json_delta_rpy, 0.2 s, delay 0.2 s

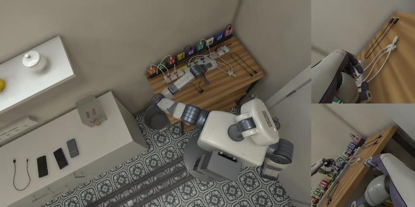R 416 -85 842, -3 100 2, 100 3 1, 96, tips 15 -12 123, 21 106 124, 4 106 125, -13 107 122, -28 104 102. L 553 242 903, 40 -1 -91, -72 62 -32, 10, tips 18 -29 107, 18 -65 108, 6 -44 74, -10 -41 66, -22 -39 59. Base. Camera -201 157 2256, 23 25 -94, 42 -90 -13

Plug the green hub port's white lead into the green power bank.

{"left": {"position": {"x": 13.4, "y": -46.4, "z": -10.2}, "rotation": {"roll": -6.4, "pitch": 10.4, "yaw": 12.9}}}
